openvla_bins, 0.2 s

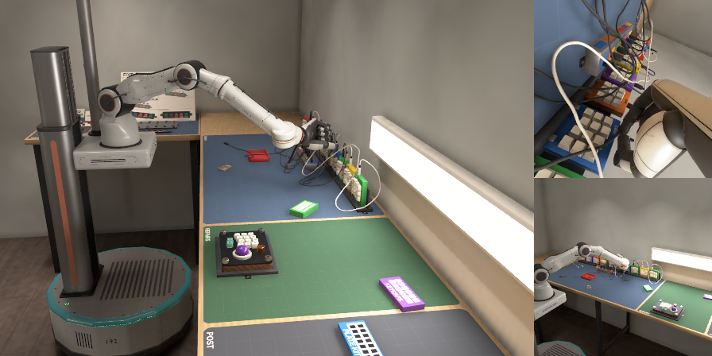R 283 -127 1905, 95 22 21, -13 -35 93, 0, tips 21 55 155, 26 76 158, 10 64 88, -14 61 79, -31 60 72. Base. Camera 659, 1 -94 -35

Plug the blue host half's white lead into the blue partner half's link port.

128 126 127 128 128 128 0 128 128 128 128 128 128 128 128 128 128 128 128 128 128 128 128 128 128
